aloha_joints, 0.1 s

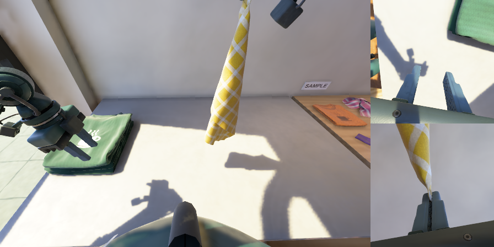R joints 121 43 -75 113 -114 82 -117, 502 -126 1349, 91 15 -38, -16 99 1, 2. L joints 65 75 -54 124 -82 91 139, 368 276 1014, 5 -24 -97, 100 4 5, 37. Torso joints 403. Base. Head 0 41. Camera 113 0 1339, 75 0 -66, 0 -100 0
[1.130, 1.311, -0.942, 2.158, -1.430, 1.587, 2.432, 0.34, 2.120, 0.751, -1.316, 1.974, -1.996, 1.430, -2.039, 0.02, 0.403, 0.000, 0.000, 0.000, -0.001, 0.722]

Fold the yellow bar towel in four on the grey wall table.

[1.115, 1.320, -0.927, 2.126, -1.379, 1.533, 2.400, 0.34, 2.084, 0.809, -1.320, 2.066, -2.119, 1.357, -1.995, 0.03, 0.403, 0.000, 0.000, 0.000, -0.001, 0.723]
